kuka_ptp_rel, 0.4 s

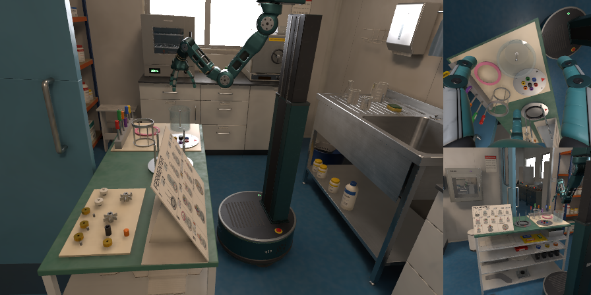R joints 16 28 108 -25 -102 -153, 502 -170 275, 0 0 -100, -56 83 0, 148, tips 0 -84 153, 73 42 153, -73 42 153. Torso joints 795. Base. Camera 597 1453 655, -20 -88 -43, -98 19 5

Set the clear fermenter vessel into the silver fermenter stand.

PTP_REL {A1 0.02, A2 -0.04, A3 0.07, A4 0.01, A5 -0.02, A6 -0.02}
SET_torso({t1 -36.2})
